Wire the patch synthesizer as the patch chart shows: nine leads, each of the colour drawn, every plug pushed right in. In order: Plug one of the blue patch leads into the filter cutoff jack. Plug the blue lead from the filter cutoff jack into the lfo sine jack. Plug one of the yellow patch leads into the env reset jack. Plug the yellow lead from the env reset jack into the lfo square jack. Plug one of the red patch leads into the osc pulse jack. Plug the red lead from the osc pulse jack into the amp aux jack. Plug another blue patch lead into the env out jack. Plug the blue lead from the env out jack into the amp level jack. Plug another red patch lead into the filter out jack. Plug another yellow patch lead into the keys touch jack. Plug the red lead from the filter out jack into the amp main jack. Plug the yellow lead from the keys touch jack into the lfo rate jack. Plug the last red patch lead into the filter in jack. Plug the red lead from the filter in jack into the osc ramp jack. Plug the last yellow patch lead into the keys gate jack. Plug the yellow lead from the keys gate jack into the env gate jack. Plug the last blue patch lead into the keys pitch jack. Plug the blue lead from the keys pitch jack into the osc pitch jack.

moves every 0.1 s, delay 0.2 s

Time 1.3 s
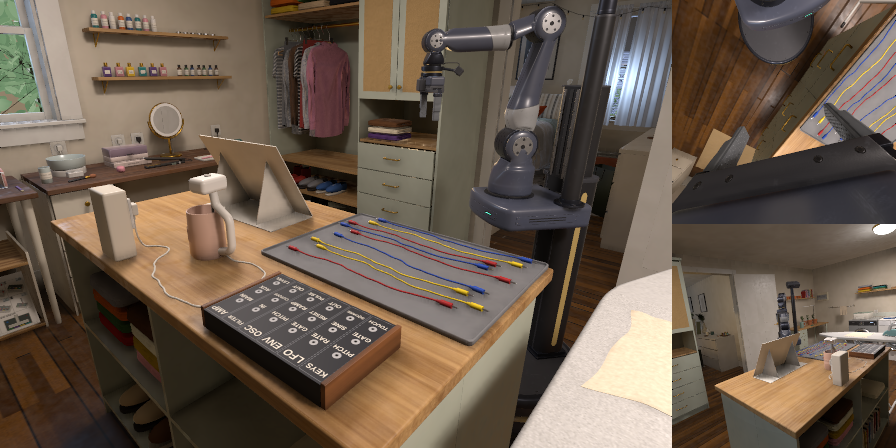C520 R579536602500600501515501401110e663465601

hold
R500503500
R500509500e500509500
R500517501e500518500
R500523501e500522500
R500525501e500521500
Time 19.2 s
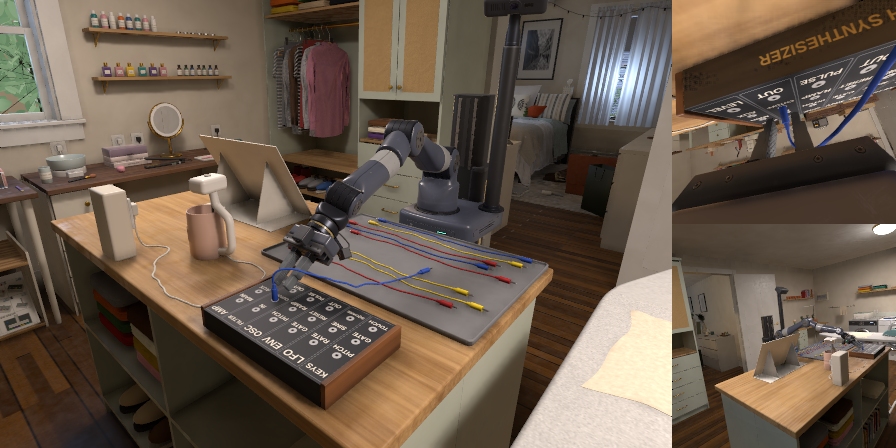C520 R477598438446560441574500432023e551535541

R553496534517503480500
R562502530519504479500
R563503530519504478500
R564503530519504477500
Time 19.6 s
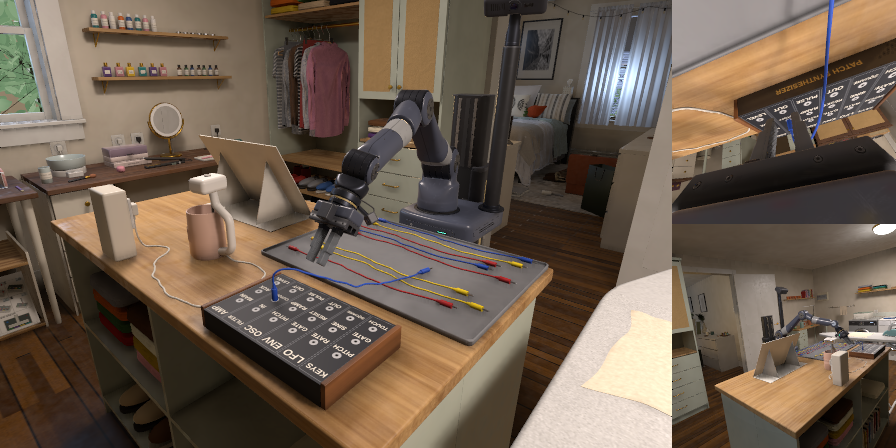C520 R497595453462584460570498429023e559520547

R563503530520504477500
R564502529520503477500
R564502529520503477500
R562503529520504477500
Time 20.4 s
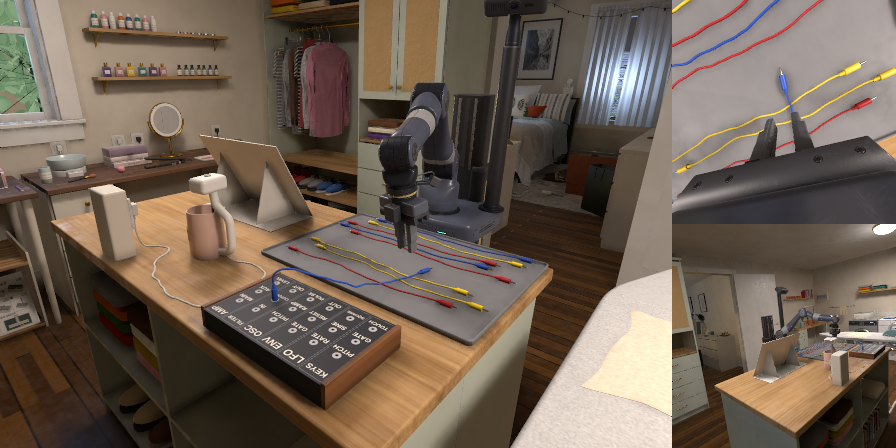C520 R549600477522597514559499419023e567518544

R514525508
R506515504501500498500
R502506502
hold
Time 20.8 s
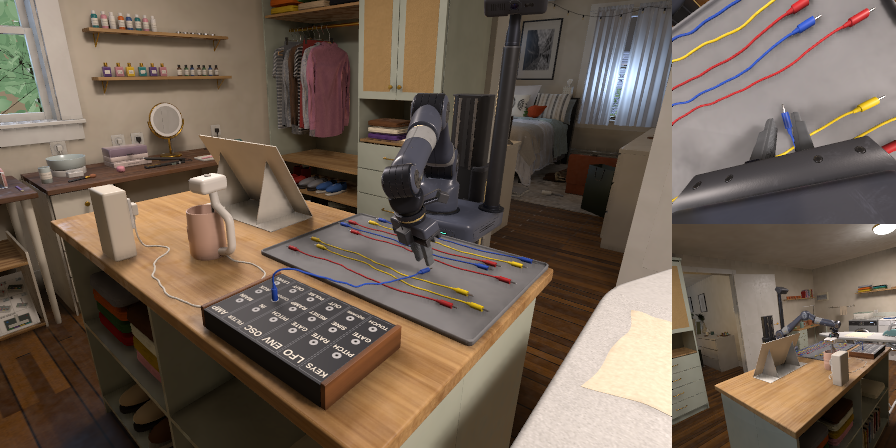C520 R557610480533591523557500418023e567524540

hold
hold
R498501499
R496503498500501500500
R497505499
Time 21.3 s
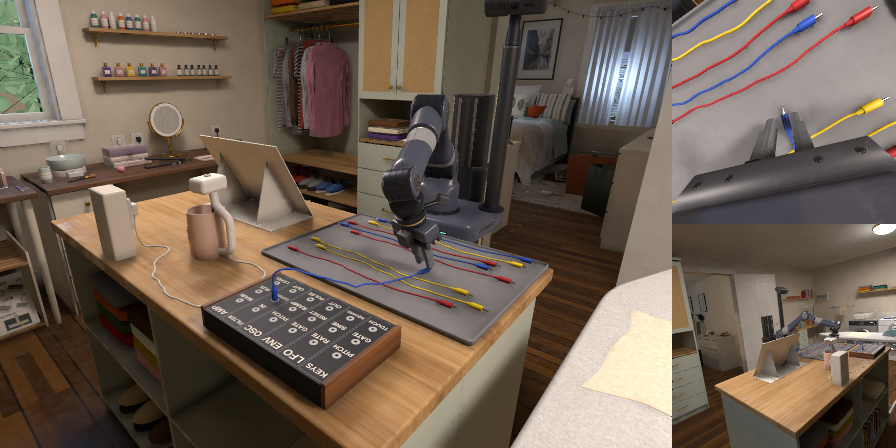C520 R557610480533591523557500418023e566525539

R499505501
R500506501
R500506501
R500506501
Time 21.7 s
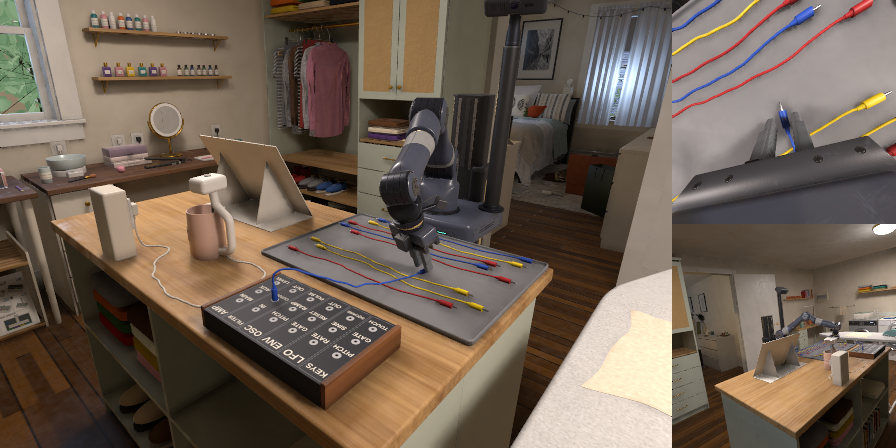C520 R556613479533591523556500417023e566527538

R500504501
R500502501
hold
hold
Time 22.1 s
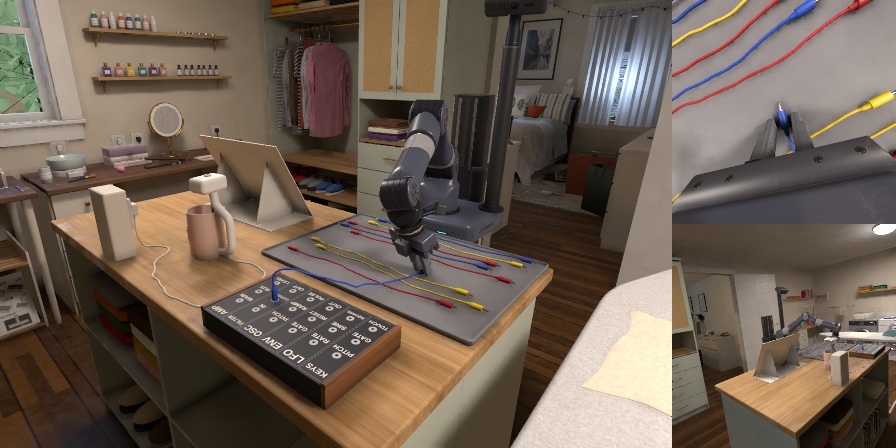C520 R556615479533591523557500418023e565528538

hold
hold
R500500502500500500477
hold
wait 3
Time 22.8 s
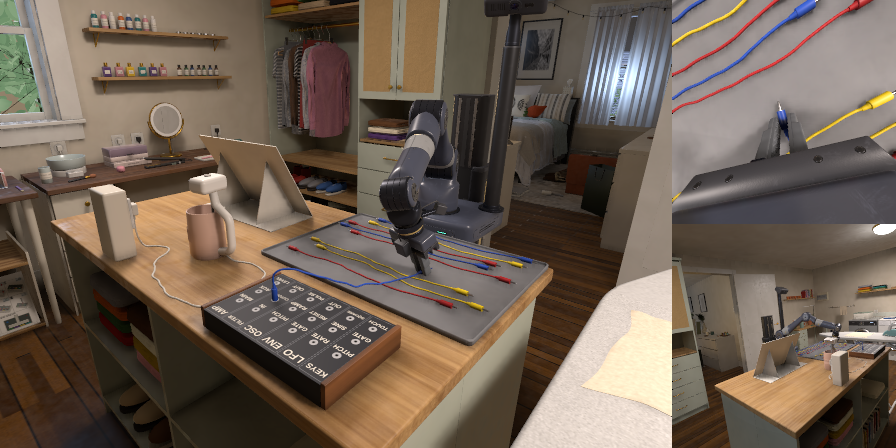C520 R556615479534591523557500418011e565528538

hold
R499492500499500501500
R497479497498499502500
R493466491493497505500
R488462483485494511500
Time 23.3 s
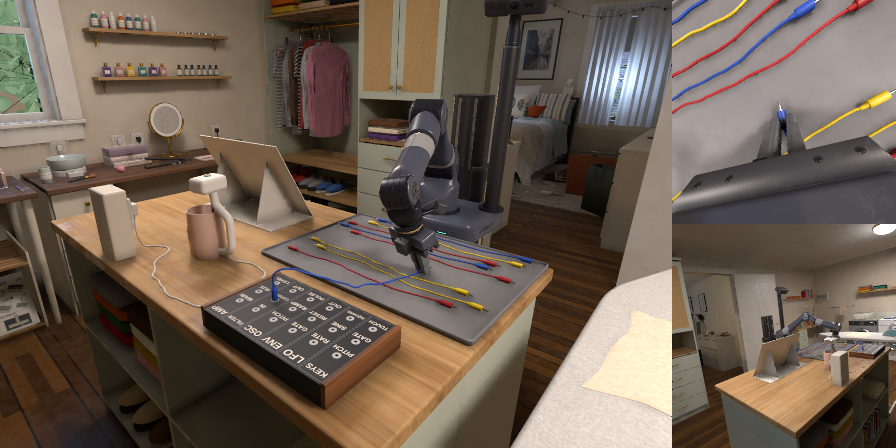C520 R555611478532592522557500418011e566526539

R481466471479492515500
R475476460478491517500
R469486451477490518500
R467491446476490518500
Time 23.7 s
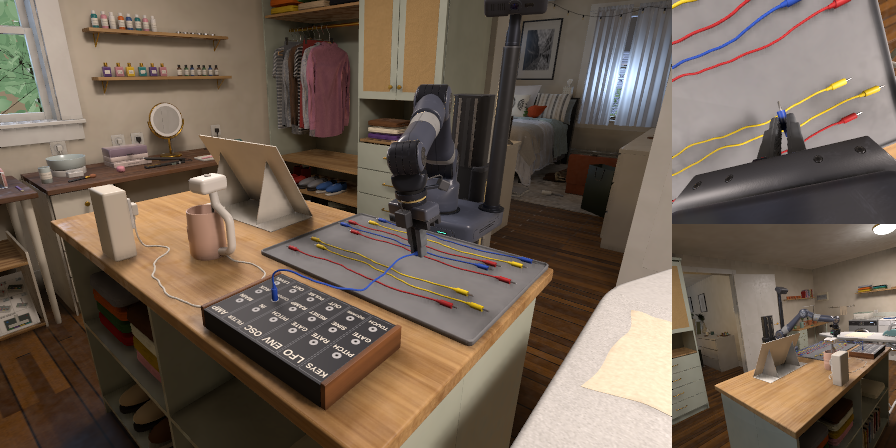C520 R547598466512599499567491426011e569518543

R465493444476491518500
R464494443477491519500
R464493443477490519500
R465493443476490519500
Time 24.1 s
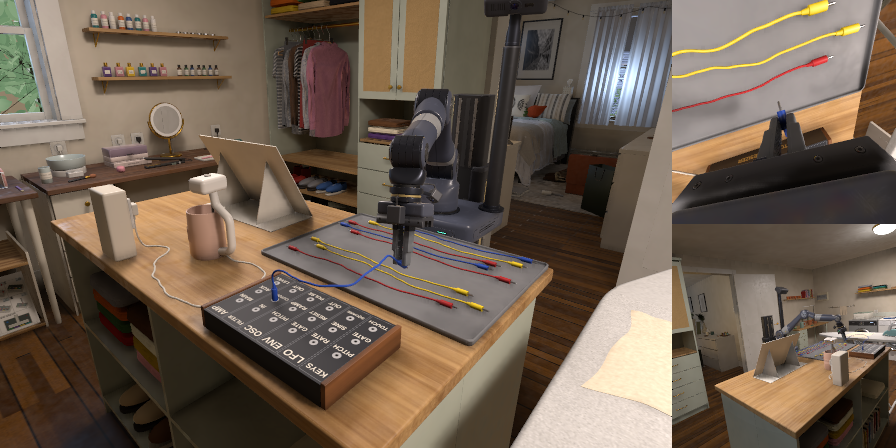C520 R532595441488593466580489441011e568523540

R463496446476491519500
R461502450476491519500
R460506458477492518500
R461506468477495515500
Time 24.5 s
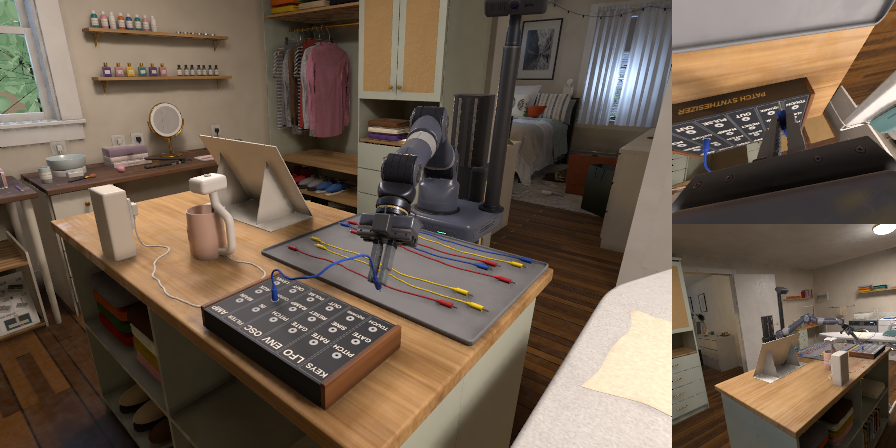C520 R517594418472571435590495456011e564537534

R466505477480497512500
R473505484485499508500
R482504490490500504500
R492503496495500502500
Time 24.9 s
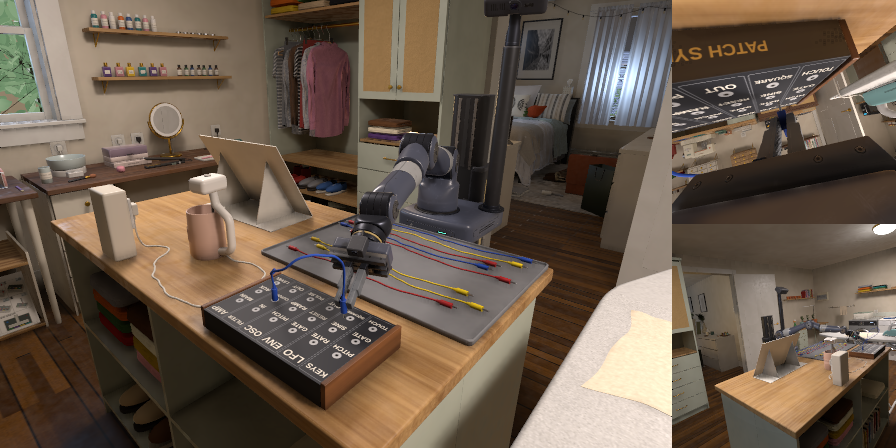C520 R503596406466545417592500462011e558553531

R498500501
hold
hold
hold
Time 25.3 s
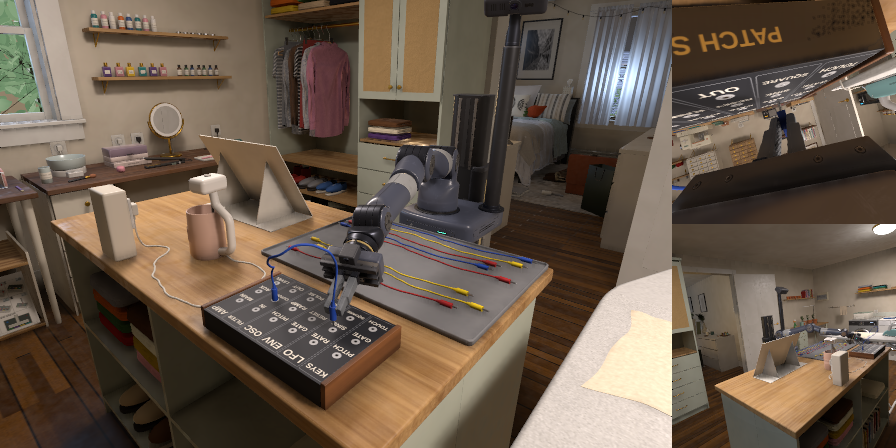C520 R501597405465541416592500462011e557557530

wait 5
R499498502
hold
hold
hold
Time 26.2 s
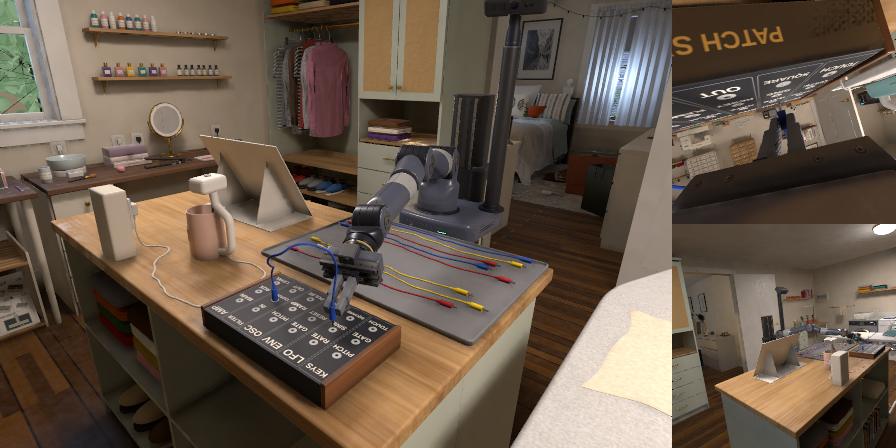C520 R500597405465541416592500462011e557557530

R500500502
R500502502499500499500
R499503501
R499504501499500500500
R500504501
